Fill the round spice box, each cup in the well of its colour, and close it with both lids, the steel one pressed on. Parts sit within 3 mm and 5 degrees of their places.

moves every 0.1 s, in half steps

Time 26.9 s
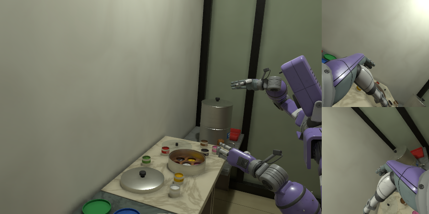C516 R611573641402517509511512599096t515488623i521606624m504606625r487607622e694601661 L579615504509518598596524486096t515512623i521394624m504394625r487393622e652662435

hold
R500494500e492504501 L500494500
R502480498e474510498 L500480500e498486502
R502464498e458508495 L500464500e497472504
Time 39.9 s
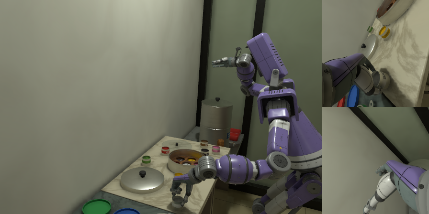C516 R593550718403517515517512598096t515488623i521606624m504606625r487607622e662594728 L525677507472594480558500419028t515484624i516425625m506456571r490460564e623631502

L505478519500502498500t501482497m500500497r500500497
L508466542500506500500m500500497
L514462567500508500500m500500497r500500497
L519466588502510500500
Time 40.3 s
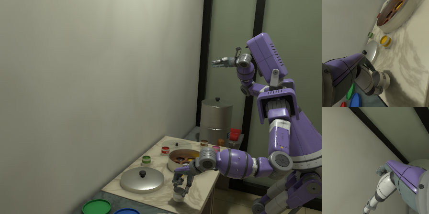C516 R593550718403517515517512598096t515488623i521606624m504606625r487607622e662594728 L526671515471594480555500417028t515484624i516425626m506456568r490460560e624630501

L521466598502510500500m500500497r500499497
L520468602500512498500
L520470602500512498500i501517496m500500497r500499498
L520470604500512500500
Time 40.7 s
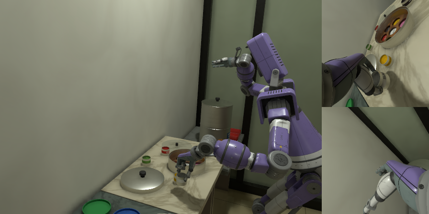C516 R593550718403517515517512598096t515488623i521606624m504606625r487607622e662594728 L531663539470594483548499412028t515484624i515425625m506456564r490459557e623629501

L522472607502510500500m500499498r500499499
L520474604502510500500
L522478605502512500500e465504519
L522478605500512500500r499499499e460508524
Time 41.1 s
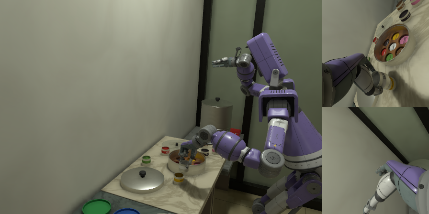C516 R593550718403517515517512598096t515488623i521606624m504606625r487607622e662594728 L536658561468594486541500409029t515484624i515425625m506455563r490458557e617629503

L522480607502512500500e455512531
L521482609502512500500e451516539
L522486607502512498500e452524551
L522490605500510500500
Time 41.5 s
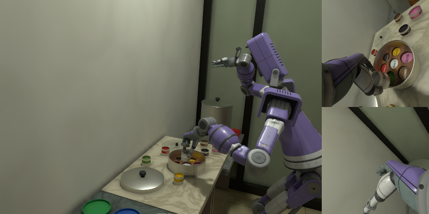C516 R593550718403517515517512598096t515488623i521606624m504606625r487607622e662594728 L540655584468594488533500406029t515484624i515425625m506455563r489457556e607632511

L522498603500510500500
L518508590500510500500
L514522567502508500500
L508524542502506500500
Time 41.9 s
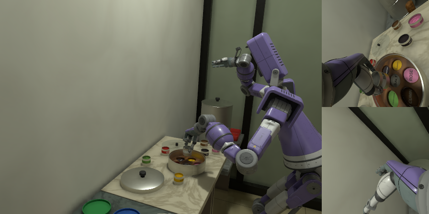C516 R593550718403517515517512598096t515488623i521606624m504606625r487607622e662594728 L544658601467594490528500404029t515484624i515425625m506455563r489457556e600638523

L503514517
L500502502
hold
hold
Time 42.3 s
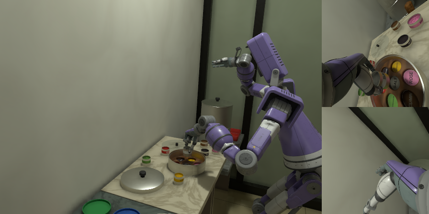C516 R593550718403517515517512598096t515488623i521606624m504606625r487607622e662594728 L544658602467594491527500404029t515484624i515425625m506455563r489457556e600640525

L500518500
L500538498
L502552498
L500552500500500502500
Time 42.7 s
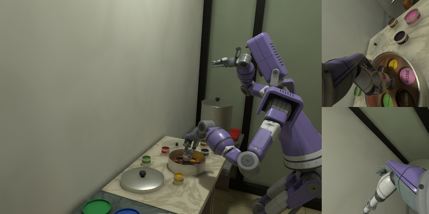C516 R593550718403517515517512598096t515488623i521606624m504606625r487607622e662594728 L544666601467594491527500404029t515484624i515425625m506455563r489457556e603641524

L500546500
L500538500
L500530500
L502526500
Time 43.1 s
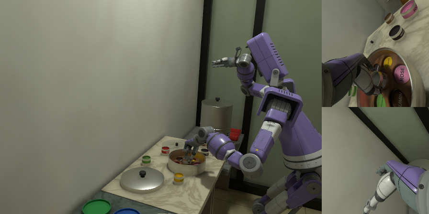C516 R593550718403517515517512598096t515488623i521606624m504606625r487607622e662594728 L544674602466594491527500404029t515484624i515425625m506455563r489457556e606644524

L500514500
hold
L500502500
hold
Lt501486498i502513498
Lt500495500i500504500
Lt500501500i500499500
Lt500501500i500499500
Lt500502500i500498500
Lt500502500i500498500
Lt500504500i500495500m500500502r500501502
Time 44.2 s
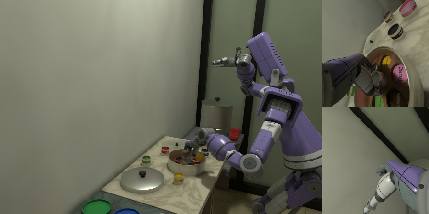C516 R593550718403517515517512598096t515488623i521606624m504606625r487607622e662594728 L544675601466594491527500404033t515487624i514422625m506455563r489457556e607644524

Lm500501505r500501505
Lt500501500m500502507r501503506
Lm500501507r501502506
L500494500m500500506r501501505
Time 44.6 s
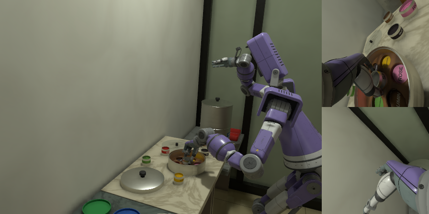C516 R593550718403517515517512598096t515488623i521606624m504606625r487607622e662594728 L544675601466594491527500404036t515489624i514418625m506457570r490460562e607644524

L502472502500506500500r500500504
L505448507500512498500m500500503
L523440524500522498500
L542444543500532498500
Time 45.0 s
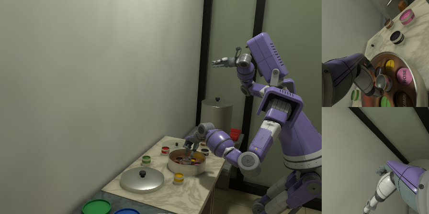C516 R593550718403517515517512598096t515488623i521606624m504606625r487607622e662594728 L546667604466594494518500402036t515489624i514418625m506457574r490460566e603641524

L558462558500538498500e476500527
L563478564501540496500e478510537
L566494569499540496500
L566502571499538496500
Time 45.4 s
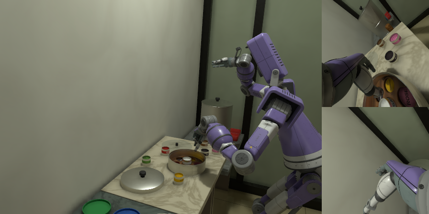C516 R593550718403517515517512598096t515488623i521606624m504606625r487607622e661594728 L557661615467594502494500400036t515489624i514418625m506457574r490460566e598642530

L564508569501538496500
L564514567501538496500
L554520557500532498500
L542522545500526498500
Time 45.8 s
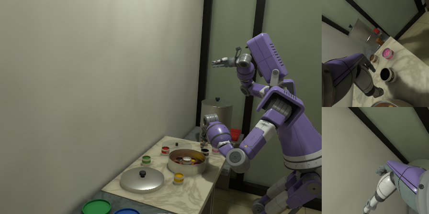C516 R593550718403517515517512598096t515488623i521606624m504606625r487607622e661594728 L572664631471595510465499406036t515488624i514418625m506457574r490460566e596645540

L525514524500516498500
hold
L500500500
hold
L500502500t500503500i500497500
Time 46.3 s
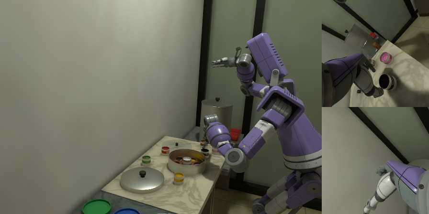C516 R593550718403517515517512598096t515488623i521606624m504606625r487607622e661594728 L575666634472595513458500409036t515488624i514418625m506457574r490460566e596646543

L500516500
L498530500
L498538498i501499500
L500538498
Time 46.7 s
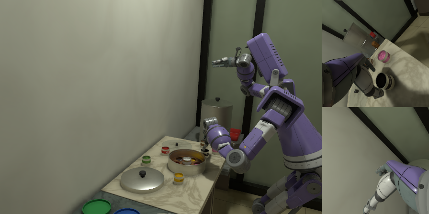C516 R593550718403517515517512598096t515488623i521606624m504606625r487607622e662594728 L574671634472595513458500409040t515491624i515415625m506457574r490460566e597647542

L500534500
L500524500
L500516500
hold
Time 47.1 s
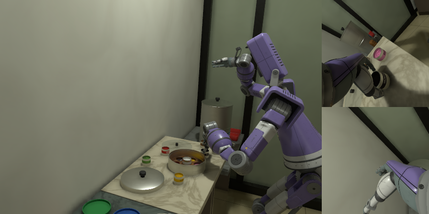C516 R593550718403517515517512598096t515488623i521606624m504606625r487607622e662594728 L575677634472595513458500409041t515491624i515415625m506457574r490460566e600649541

hold
hold
Lt500495500i500505500
hold
hold
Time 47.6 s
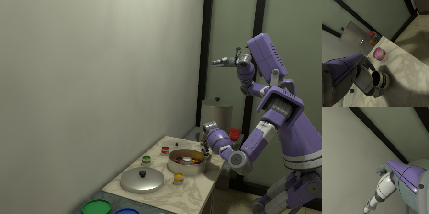C516 R593550718403517515517512598096t515488623i521606624m504606625r487607622e662594728 L574677634472595513458500409036t515488624i515419625m506457574r490460566e600649541

Lt500496500i499505500
Li499505500
Lt500497500i500505500
Lt500496500i500502500
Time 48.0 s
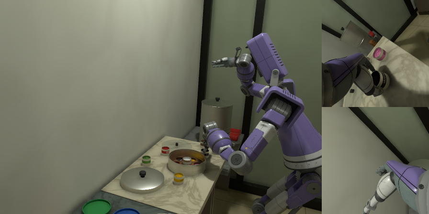C516 R593550718403517515517512598096t515488623i521606624m504606625r487607622e662594728 L574677634472595513458500409031t515485625i515423626m506457574r490460566e599649541

Lt501495499i501506499m500500499
Lt501488498i501512498m500500497r500500497
Lt501483497i502518496
L500488500i502517497m500500497r500500497
L500466500t501482497i502518496m500500497r500500497
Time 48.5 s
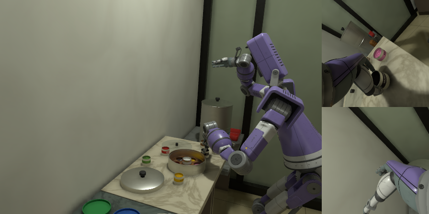C516 R593550718403517515517512598096t515488623i521606624m504606625r487607622e662594728 L574675634472595513458500409028t515484624i515425625m506457571r490460563e599648541

L492440497500504500500i502518497m500500497
L481420491500510500500m500500497r500500497
L459420479500514500500m500500497r500499497
L432432467500514500500
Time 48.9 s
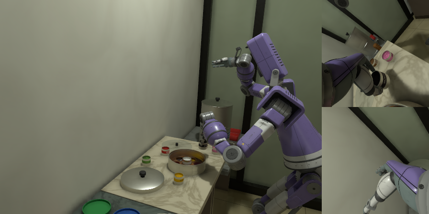C516 R593550718403517515517512598096t515488623i521606624m504606625r487607622e662594728 L568660631473595515452500412028t515484624i515425625m506457567r490459559e592642542

L413454458500516498500m500500497r500499497
L402474452500516498500
L402492452500516500500
L402504452500514502500m500499498r500499499
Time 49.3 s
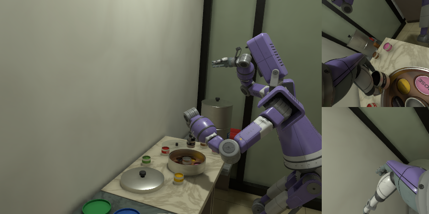C516 R593550718403517515517512598096t515488623i521606624m504606625r487607622e662594728 L548655622476595518442501419028t515484624i515425625m506457565r490459556e585634541

L415512458500512502500
L432520467500512500500
L457518479
L479510491
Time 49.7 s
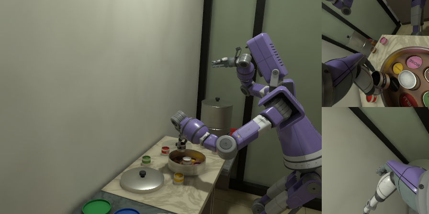C516 R593550718403517515517512598096t515488623i521606624m504606625r487607622e662594728 L536659615477595520437501423029t515484624i515425625m506456563r490458556e582630543

L496502497498500502500
hold
hold
L500518500
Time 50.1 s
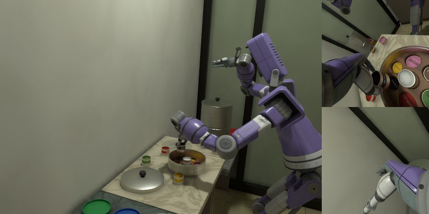C516 R593550718403517515517512598096t515488623i521606624m504606625r487607622e662594728 L536659615477595519436500423029t515484624i515425625m506456563r490458556e581630543

L498536500500500498500
L500548500
L500552500
L500546502
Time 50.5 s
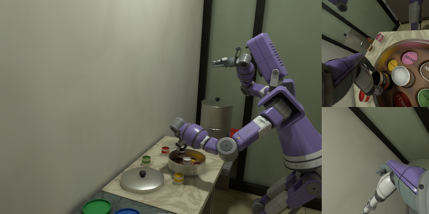C516 R593550718403517515517512598096t515488623i521606624m504606625r487607622e662594728 L536669615478596519436501423029t515484624i515425625m506456563r490458556e583633544

L500538500
L500532500
L500526500
L502514500
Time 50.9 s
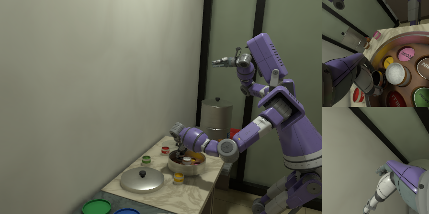C516 R593550718403517515517512598096t515488623i521606624m504606625r487607622e662594728 L536675616478595520436501423029t515484624i515425625m506456563r490458556e585635545

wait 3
L500502500t501491499i501509499
Lt500501500i500501500
Li500499500
Lt500502500i500498500
Lt500502500i500498500
Lt500502500i500498500
Lt500504500i500495500m500501504r500501504
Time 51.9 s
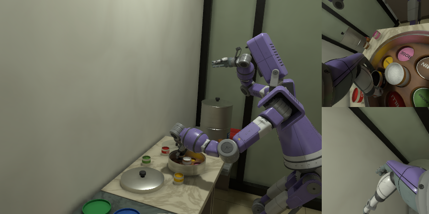C516 R593550718403517515517512598096t515488623i521606624m504606625r487607622e662594728 L536676615478595519436501423033t514487624i515422626m506456563r490458556e585636545

Lt500501500m500500506r500502506
Lm500500506r500502506
Lm500500506r500501506
L500486500m500501505
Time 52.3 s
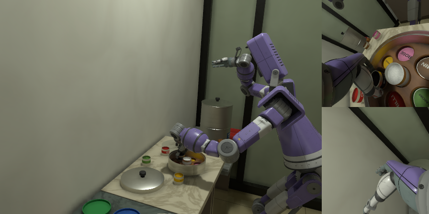C516 R593550718403517515517512598096t515488623i521606624m504606625r487607622e662594728 L536676616478595519436501423037t514489624i515418626m506456570r490460563e585636545

L500464500r500500503
L495444503502496500500m500500502
L490436511502490500500r500500501
L478444525502482502500
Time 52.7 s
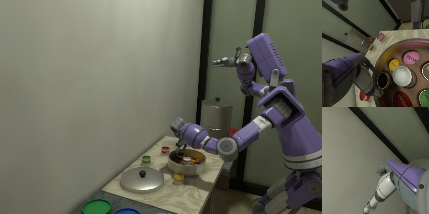C516 R593550718403517515517512598096t515488623i521606624m504606625r487607622e662594728 L535666616477595520439501421036t514488624i515418626m506457574r490460566e583633545

L463468543499474504500
L453490555501468504500
L448502559501466504500
L449508557501466504500
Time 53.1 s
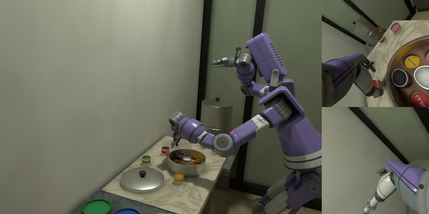C516 R593550718403517515517512598096t515488623i521606624m504606625r487607622e661594728 L526662626471595514457500410036t514488624i515418626m506457574r490460566e580631553

L448512559501466506500
L453516555501466506500
L460520546501470506500
L473518532501478504500
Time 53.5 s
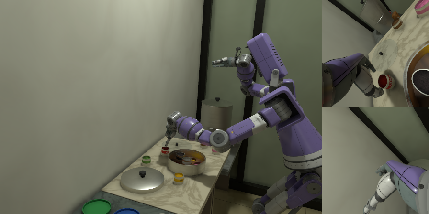C516 R593550718403517515517512598096t515488623i521606624m504606625r487607622e661594728 L516665637465594507479500402036t514488624i515418626m506457574r490460566e578630563

L487512516
L495504503
hold
hold
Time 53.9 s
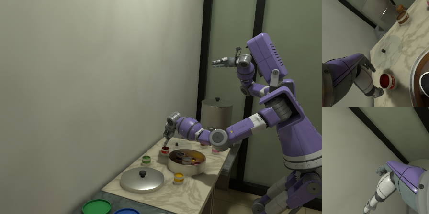C516 R593550718403517515517512598096t515488623i521606624m504606625r487607622e661594728 L514666639464593506483500401036t514488624i515418626m506457574r490460566e578630565

L500516500t500503500i500497500
L498532500
L500540500
L500536500t501501500
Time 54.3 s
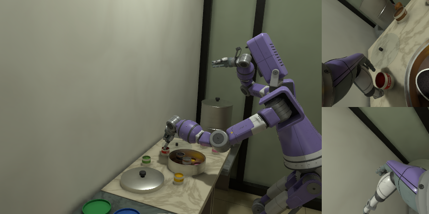C516 R593550718403517515517512598096t515488623i521606624m504606625r487607622e662594728 L514672639464593506483500401040t514491624i515415626m506457574r490460566e579632566

L500532498
L500526498
L500516500
hold
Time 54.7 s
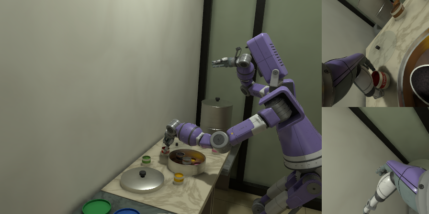C516 R593550718403517515517512598096t515488623i521606624m504606625r487607622e662594728 L514677639464593506483500401040t515491624i515415626m506457574r490460566e581634566

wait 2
Lt500495500i501504500
hold
Lt500495500i500504500
Lt500496500i500504500
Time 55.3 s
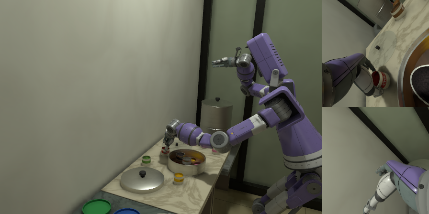C516 R593550718403517515517512598096t515488623i521606624m504606625r487607622e662594728 L514677639464593506483500401034t515487624i515419626m506457574r490460566e581634567

Lt500497500i500505500
Lt500497500i500505500
Lt500496500i500502500
Li500504500
Lt501490499i501511498m500500498r500499498
Lt501484498i502517497m500500497r500500497
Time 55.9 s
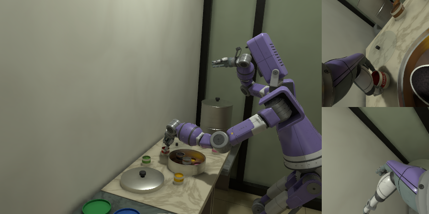C516 R593550718403517515517512598096t515488623i521606624m504606625r487607622e662594728 L514677639464593506483500401029t515484624i515423626m506456574r490460566e581634567

L500490498500498500500t501483497i502517496m500500497
L500470498500494500500t501481497i502518497m500500497r500500497
L504446490500490500500m500500497r500500497
L508428475500486500500m500500497
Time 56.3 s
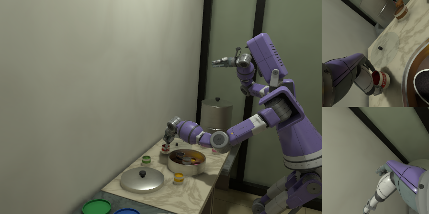C516 R593550718403517515517512598096t515488623i521606624m504606625r487607622e662594728 L514671638464593505487500401028t515483624i516424626m506456569r490459562e580633564

L517426456500482500500i501518496m500500497r500500497
L524434435500482500500
L529448419500480500500m500500497r500499497
L532462410500480500500
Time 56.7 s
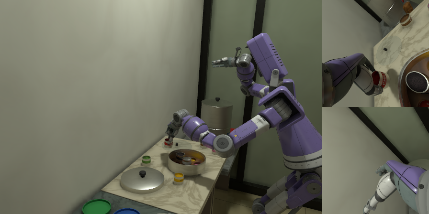C516 R593550718403517515517512598096t515488623i521606624m504606625r487607622e662594728 L519657625463593500500500400028t515484625i514425625m506456566r490459559e582633550

L533482408500480498500m500500497r500499498
L533496406500482498500
L529512417500484498500
L521524441500486500500m500499499r500499499
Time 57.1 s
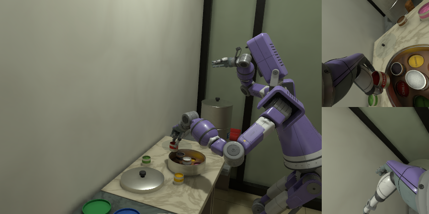C516 R593550718403517515517512598096t515488623i521606624m504606625r487607622e662594728 L525655606463593496514501401028t515484625i514425625m506456563r490458557e589634532

L512526463498490500500
L504514485
hold
hold
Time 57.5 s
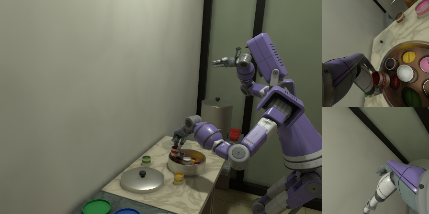C516 R593550718403517515517512598096t515488623i521606624m504606625r487607622e662594728 L527658602464593493518500402029t515484625i514425625m506455563r490457556e592635528

L500518500498500498500
L500538500
L502550500
L500552500
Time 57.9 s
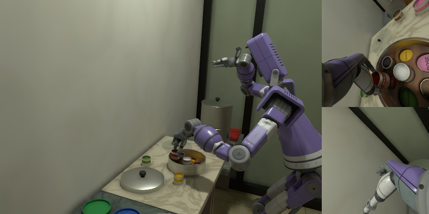C516 R593550718403517515517512598096t515488623i521606624m504606625r487607622e662594728 L527664602465593493518499402029t515484625i514425625m506455563r490457556e594637528

L500546500
L500538500
L500530500t500481496r500499500
L500526500
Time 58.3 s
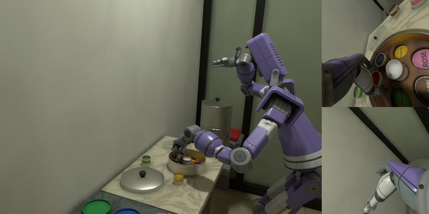C516 R593550718403517515517512598096t515488623i521606624m504606625r487607622e661594728 L527674602465593493518499402029t515484625i514425625m506455563r490457556e596639529

L500514500
hold
hold
L500502500t500487498i502513498
Lt500495500i501505500
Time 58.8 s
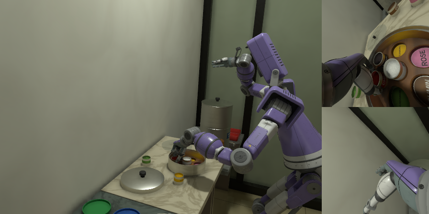C516 R593550718403517515517512598096t515488623i521606624m504606625r487607622e662594728 L527675602465593493518499402029t515483624i514424625m506455563r490457556e597640529

Lt500501500i500499500
Lt500501500i500499500
Lt500502500i500498500
Lt500502500i500498500
Lt500504500i500495500m500500502r500501501
Li500496500m500501506r500502505
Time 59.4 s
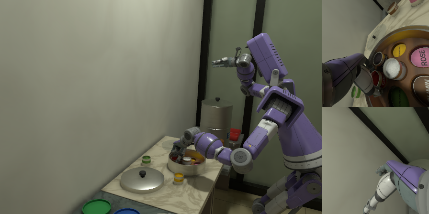C516 R593550718403517515517512598096t515488623i521606624m504606625r487607622e662594728 L527676602465593493518499402034t514487624i514420625m506455563r490457556e597640529

Lt501502500r500501505
Lt501500500i501500500m500500506r500501505
L500496500m500500506r500501505
L500474500r500501504
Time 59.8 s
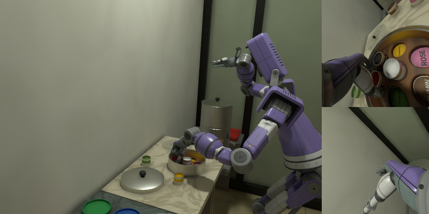C516 R593550718403517515517512598096t515488623i521606624m504606625r487607622e662594728 L527675602465593493518499402037t515489624i515418626m506456571r490459562e597640529

L498450502500498500500m500500503r500501504
L482436501500494500500
L463438504500488500500m500500501
L434460506500480500500
